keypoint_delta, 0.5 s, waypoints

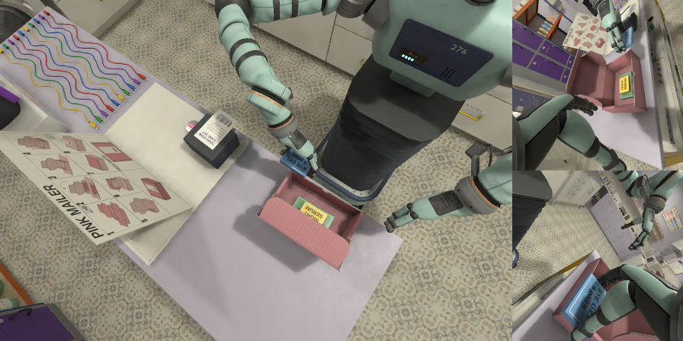R 52 611 232, -10 98 -15, 78 -2 -63, 75, tips 12 -6 104, 18 81 106, 4 81 105. L 276 557 76, 6 98 -20, 98 -2 21, 81, tips 13 11 103, 18 -89 104, 3 -90 105. Base. Camera 1591, -8 94 33, 100 9 0

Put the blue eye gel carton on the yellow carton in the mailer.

R538511424513501490490501510t501508502i499493501m499497500 L501500500t501499500i500500500m500500500 B500500500
